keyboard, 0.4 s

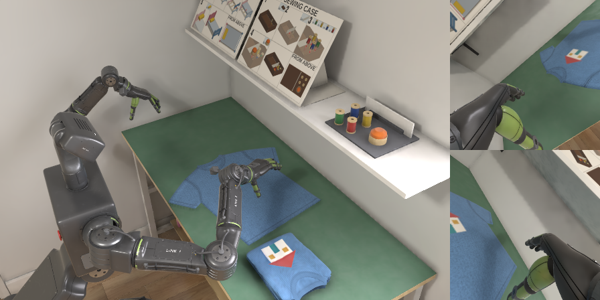R 84 1067 1267, 40 89 20, 48 -39 79, 96, tips 15 -12 123, 21 106 124, 4 106 125, -13 107 122, -28 104 102. L -391 994 1644, 0 100 0, -90 0 -44, 96, tips 15 12 123, 21 -106 124, 4 -106 125, -13 -107 122, -28 -104 102. Base. Camera 1239, -3 59 81, 100 6 0

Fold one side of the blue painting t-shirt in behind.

R> a13 f55 s53 k5 e13 j18
